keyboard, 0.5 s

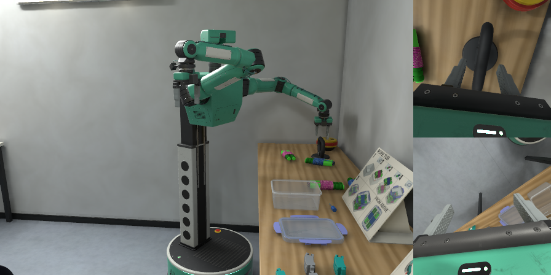R -80 178 1383, 0 100 0, 61 0 79, 110. L 781 522 2284, 4 97 25, 99 0 -15, 56. Base. Camera 692, 0 23 97, 100 2 0

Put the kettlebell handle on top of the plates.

L> f44 w3
